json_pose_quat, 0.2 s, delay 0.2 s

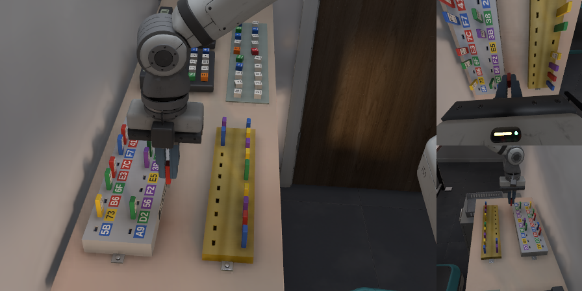R 640 136 78, 0 1 -100, -100 -6 0, 7. Camera 498 773 636, 8 -78 -62, -99 -12 3
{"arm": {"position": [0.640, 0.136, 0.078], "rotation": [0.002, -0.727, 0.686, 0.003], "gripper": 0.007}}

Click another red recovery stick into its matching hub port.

{"arm": {"position": [0.719, 0.075, 0.076], "rotation": [0.004, -0.727, 0.687, 0.000], "gripper": 0.000}}
